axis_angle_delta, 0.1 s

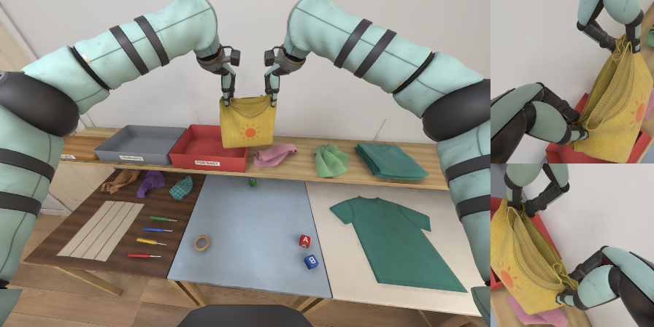R 572 -76 616, 0 0 -100, 95 31 0, 1, tips 13 27 106, 18 41 105, 3 40 106. L 573 50 618, 1 0 -100, -95 31 -1, 1, tips 13 -28 106, 18 -42 106, 2 -41 105. Base. Head 0 40. Camera 83 0 793, 76 0 -65, 0 -100 0

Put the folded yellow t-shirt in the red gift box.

right position: 0.0 0.0 0.0; gripper: 0.0; thumb: 0.4 3.4 -1.6; index: -0.3 -2.0 -1.0; middle: 0.2 -1.1 -0.6
left position: 0.0 0.0 0.0; rotation: 0.83 0.48 0.27 0.1; gripper: 0.0; thumb: 0.3 -3.5 -1.7; index: -0.3 2.0 -1.1; middle: 0.3 0.9 -0.5
base: 0.9 0.0 0.2
head: 0.1 -0.1
